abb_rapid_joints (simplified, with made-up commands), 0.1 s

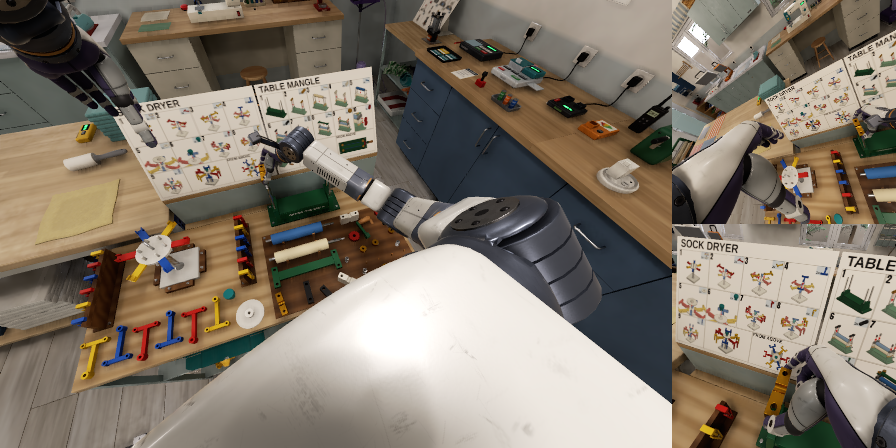R joints 33 27 -25 84 31 -57 52, 689 -202 243, 19 49 -85, 94 -35 0, 49, tips 15 4 125, 15 89 125, 6 45 62, -10 42 56, -22 42 51. L joints 105 18 -78 94 69 -96 73, 563 -6 569, 0 0 -100, -100 0 0, 96, tips 15 12 123, 21 -106 124, 4 -106 125, -13 -107 122, -28 -104 102. Torso joints 910. Base. Head -39 57. Camera 104 -44 782, 42 -34 -84, -63 -78 0
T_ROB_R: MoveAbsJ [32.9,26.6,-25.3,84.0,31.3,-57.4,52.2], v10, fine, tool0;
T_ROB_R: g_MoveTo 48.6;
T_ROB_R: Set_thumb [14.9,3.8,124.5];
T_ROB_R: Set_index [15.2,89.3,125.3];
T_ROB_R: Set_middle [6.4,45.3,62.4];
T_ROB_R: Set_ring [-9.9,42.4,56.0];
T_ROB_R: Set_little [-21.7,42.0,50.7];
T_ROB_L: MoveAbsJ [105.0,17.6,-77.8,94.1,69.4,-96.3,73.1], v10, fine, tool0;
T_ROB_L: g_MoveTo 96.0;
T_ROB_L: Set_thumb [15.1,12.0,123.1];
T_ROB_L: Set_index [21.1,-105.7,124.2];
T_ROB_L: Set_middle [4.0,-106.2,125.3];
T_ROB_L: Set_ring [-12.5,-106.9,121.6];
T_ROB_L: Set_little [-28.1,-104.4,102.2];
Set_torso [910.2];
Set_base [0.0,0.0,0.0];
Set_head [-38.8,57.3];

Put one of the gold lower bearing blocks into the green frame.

T_ROB_R: MoveAbsJ [32.1,26.4,-25.2,83.9,30.4,-56.7,52.7], v40, fine, tool0;
T_ROB_R: g_MoveTo 33.5;
T_ROB_R: Set_thumb [16.2,21.0,124.3];
T_ROB_R: Set_index [16.2,73.0,125.2];
T_ROB_R: Set_middle [6.4,44.6,63.1];
T_ROB_R: Set_ring [-10.0,42.6,55.9];
T_ROB_R: Set_little [-21.4,42.0,50.6];
T_ROB_L: MoveAbsJ [105.1,17.7,-77.8,94.3,69.5,-96.4,73.2], v10, fine, tool0;
Set_base [0.0,-0.1,0.0];
Set_head [-38.8,57.2];
